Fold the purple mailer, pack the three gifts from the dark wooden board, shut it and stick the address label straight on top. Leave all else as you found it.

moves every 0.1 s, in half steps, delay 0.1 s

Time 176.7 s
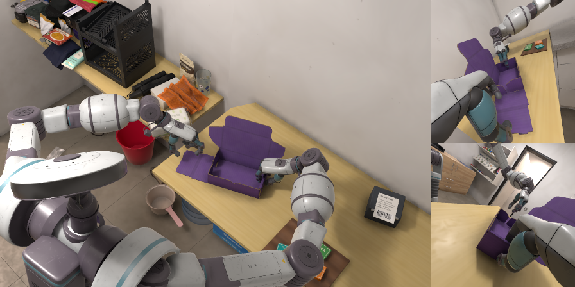C550 R561884526477596514409474532000t522543653i525569653m509557576e573823408 L484877551514598486401515506037t522482644i523404642m508446593e342824537

L500520502510518496500
L500522502510520494500
L502520502510518494500
L502516502508514496500
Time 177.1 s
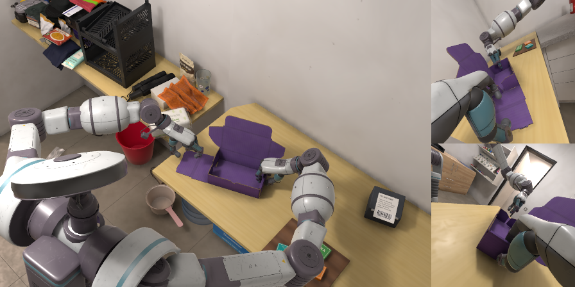C550 R561884526477596514409474532000t522543653i525569653m509557576e573823408 L483881551516598492404518521035t523480640i523404641m508446593e343825537

L502512502504508498500
hold
L502504504500502500500
hold
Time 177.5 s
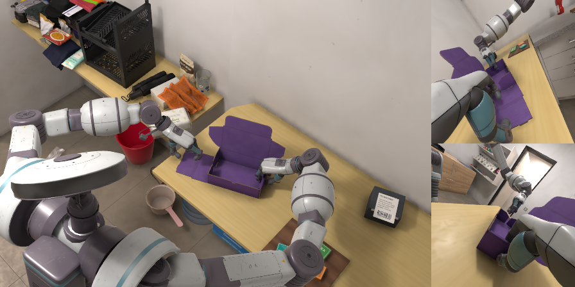C550 R561884526477596514409474532000t522543653i525569653m509557576e573823408 L483883551518598494406519529035t523480640i523403641m508446593e343826536

hold
L504518506
L504532510500504502500
L504538510
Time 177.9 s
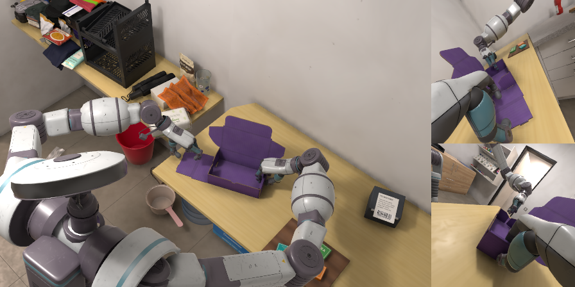C550 R561884526477596514409474532000t522543653i525569653m509557576e573823408 L484884551519598495406519529035t523480640i523403641m508446593e343827536

L504530510500504500500
L504524506
L502518504
L502516504
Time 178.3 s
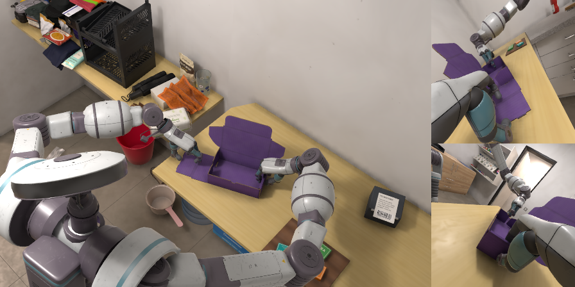C550 R561884526477596514409474532000t522543653i525569653m509557576e573823408 L484890553518598494407519532035t523480640i523403641m508446593e345830535

L502514502
L502514502t499501500
hold
hold
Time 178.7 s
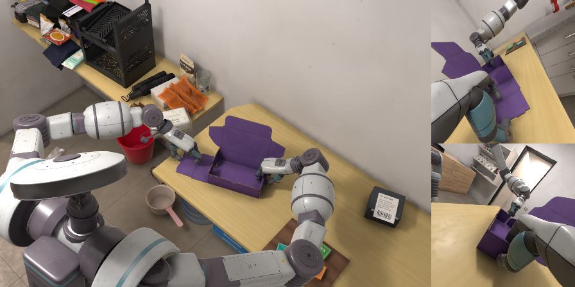C550 R561884526477596514409474532000t522543653i525569653m509557576e573823408 L484891553518598494407519532034t523479639i523403641m508446593e346830535

hold
L510508500t499502502
L518506497
L520506497t500502502
L518508497
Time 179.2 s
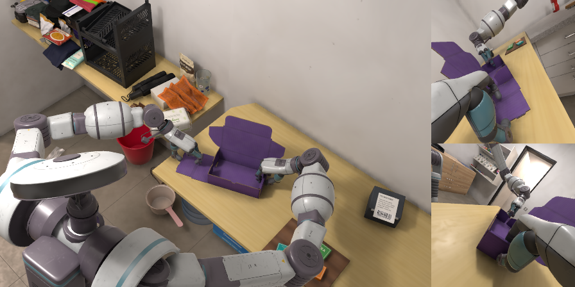C550 R561884526477596513409474532000t522543653i525569653m509557576e573823409 L485890552517598495407518532036t523481640i523403641m508446593e347830535

L516504497
L514498497t499497500
L512490499t499495499
L514478499t499494498
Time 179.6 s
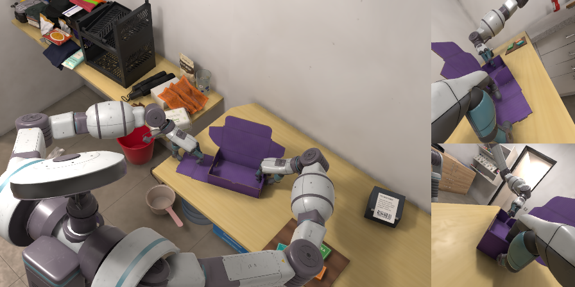C550 R561884526477596513409474532000t522543653i525569653m509557576e573823408 L486890552517598495407518532040t523485642i523403641m508446593e348830536

L520456497t499492497e506480510
L530436491t498491497
L545426486t498490496
L559430481
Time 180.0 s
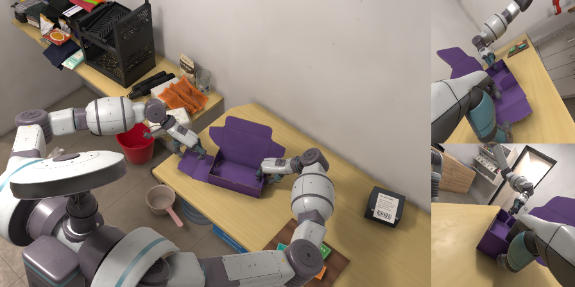C550 R561884526478597513409474532000t522542653i525569653m509557576e573823408 L488881552518598495407518532038t523483642i523404641m508446593e348826538

L575434476t499495497
L583440474e569486523
L587454474t500499499e575488518
L583468476t501500500e573494513
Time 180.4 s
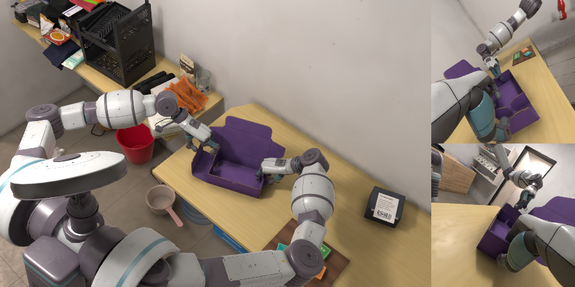C550 R561884525477596513409474532000t522543653i525569653m509557576e573823408 L502866546518598494407519532031t522476638i523404641m508446593e360823542

L579482476t501502501e570500509
L571496479t501504502e566504505
L565504479e560506501
L557510485
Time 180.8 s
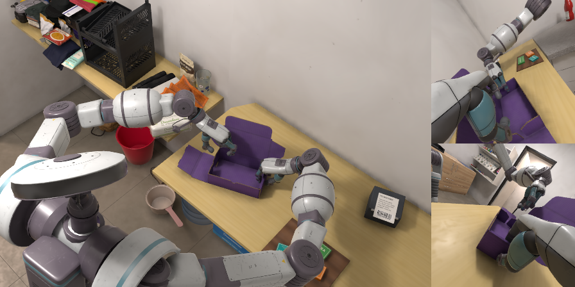C550 R561884525477596514409474532000t522543653i525569653m509557576e573823408 L518861541518598494407519532033t523478638i523404641m508446593e375823544

L538522490
L516528497
L498530504
L490524508
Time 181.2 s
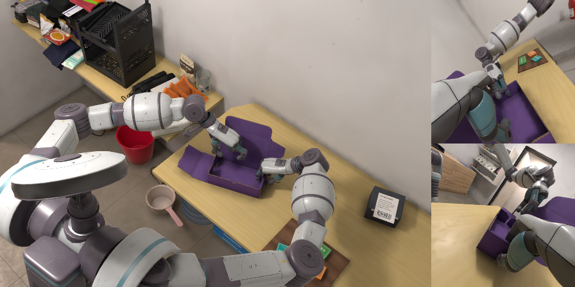C550 R561884525477596514409474532000t522543653i525569653m509557576e573823408 L526864538518598494407519532034t523479639i523403641m508446593e382825543

L483500511
L475474513
L453466522
L429474529
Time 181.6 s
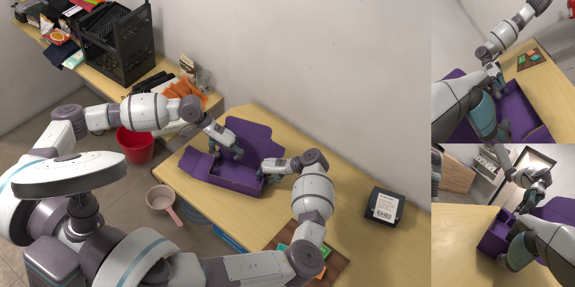C550 R561884525477596514409474532000t522543653i525569653m509557576e573823408 L522864540518598494407519532034t523479639i523404641m508446593e378825543

L410490536e414482500
L406498537498500500500e410484494
L425484530494500492500e419492490
L453464520491500484500t500501500e435496489
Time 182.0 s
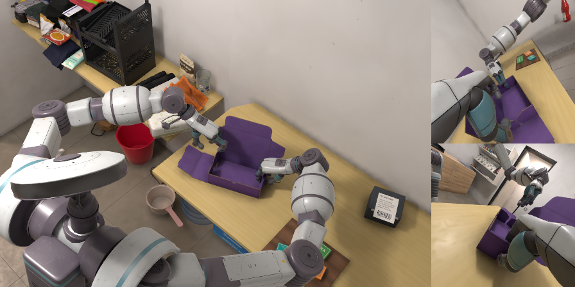C550 R561884526477596514409474532000t522543653i525569653m509557576e573823408 L504860546519598495407519532034t523479639i523404641m508446593e361821543

L479472511e464498494
L496492506498500496500
hold
hold
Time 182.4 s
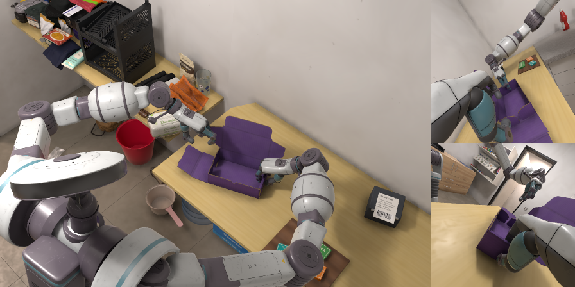C550 R561884525477596514409474532000t522543653i525569653m509557576e573823408 L498854548526596491409528531035t523480640i523404641m508446593e352821541

hold
hold
L502502504
hold
L504502504
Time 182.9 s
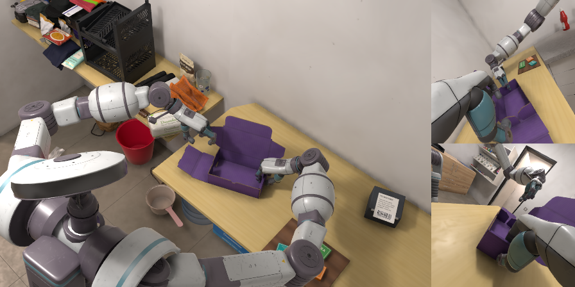C550 R561884525477596514409474532000t522543653i525569653m509557576e573823408 L498854548526596491409528531035t523480639i523404641m508446593e352821542

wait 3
Lt500501501i500499502
Lt501505506i499491508
Lt501518513i498479513
Lt495525512i499472509
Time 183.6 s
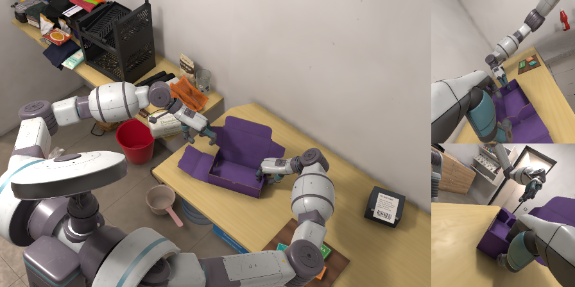C550 R561884525477596514409474532000t522543653i525569653m509557576e573823408 L498854548526596491409528531041t523483643i522398647m508446593e353821542

Lt497526506i500477503
Lt501516500
Lt501507499
Lt500504499
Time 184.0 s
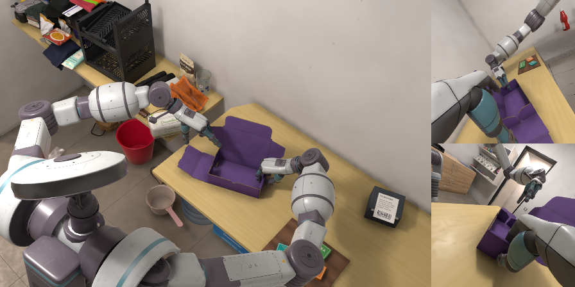C550 R561884525477596514409474532000t522543653i525569653m509557576e573823408 L498854548526596491409528531083t522511652i522370653m508446593e353821542

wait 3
L500504504t500497501i500501500
L488510509500500504500t501491501i500504501
L475518513502500506500t501487502i500507502
L467522516502500506500t501487501i500509502
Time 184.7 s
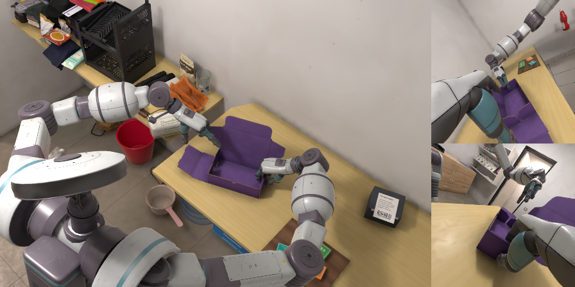C550 R561884525477596514409474532000t522543653i525569653m509557576e573823408 L497854548525596491409527531082t521511652i522372653m508446593e352820541

L465522516502500508500t500488500i500510501
L467522516502500508500t500489500i500511500
L467522516504500508500t499489500i499510500
L467524516504500508500t500489500i500510500
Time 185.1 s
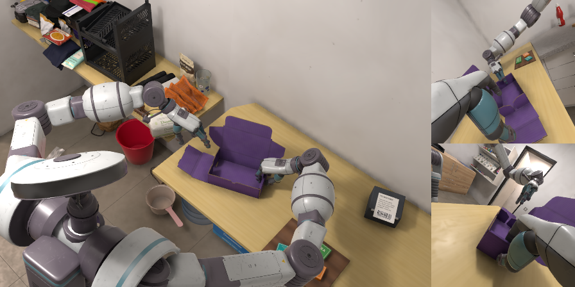C550 R561884525477596514409474532000t522543653i525569653m509557576e573823408 L489858551521598494408522531059t522495653i522384655m508446593e347819540

L467522516502500508500t500489500i500511500
L467522516502500508500t500491500i500510500
L467522516502500508500t500498500i500510500e478486495
L467522514502500508500t500499500i500504500e478486495
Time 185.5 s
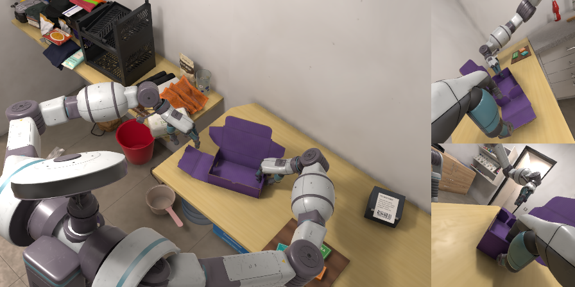C550 R561884525477596514409474532000t522543653i525569653m509557576e573823408 L481862553516599496407516532040t522482653i522397655m508446593e342818539

L467522516502500508500t500498500i500505500e478490495
L467524516502500508500t500496499i500505499m500500499
L467522516504500506500t500501500i500502500
L467520516504500506500t500499500i500502500
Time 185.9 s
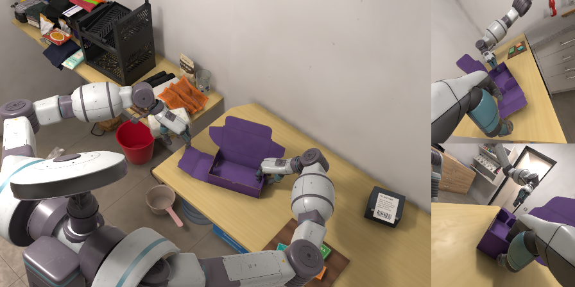C550 R561884525477596514409474532000t522543653i525569653m509557576e573823408 L473867556511599498406511532034t522480653i521404655m508446593e337816538

L467522516502500508500i500499500
L475528513503500512500m500500501
L481536511505500514500
L494542506507500518500
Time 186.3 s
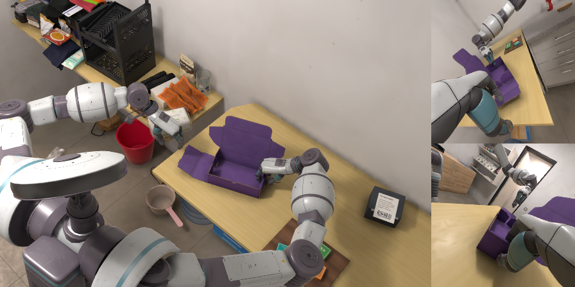C550 R561884525477596514409474532000t522543653i525569653m509557576e573823408 L466871558505600501405505532034t522479653i522405654m508446592e333815537

L506546502507500520500
L516546497507500522500
L520546497507500520500
L526534495505500514500
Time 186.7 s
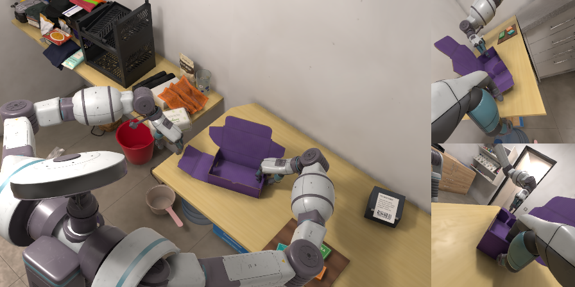C550 R561884525477596513409474532000t522543653i525569653m509557576e573823408 L465880558492600506406490532034t522479653i522405654m508446593e339817538

L530526493e532506508
L536516490500500498500
L537512488498500494500i499491501
R496530500 L535502488493502482500i498484502
